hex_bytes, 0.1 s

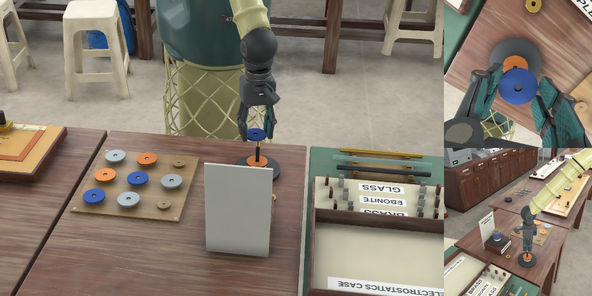R 83 802 1278, -1 100 0, -98 -1 -19, 53. Base. Camera 935, 0 56 83, 100 0 0

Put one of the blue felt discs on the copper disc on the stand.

8037EB8138008008009D8800800800
